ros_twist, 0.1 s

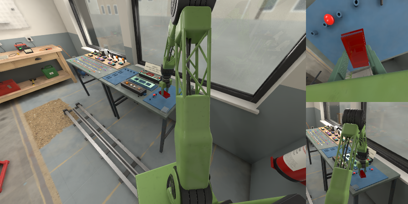R 725 -144 888, 0 0 -100, 38 -92 0, 47. Base. Head -16 42. Camera 19 171 1474, 71 -20 -67, -28 -96 0

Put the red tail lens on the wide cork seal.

twist: {linear: {x: 0.163, y: 0.175, z: 0.037}, angular: {x: 0.11, y: 0.04, z: 0.14}}
gripper: {position: 0.039}
cmd_vel: {linear: {x: 0.000, y: 0.000}, angular: {z: 0.00}}
head: {pan: 0.00, tilt: 0.00}
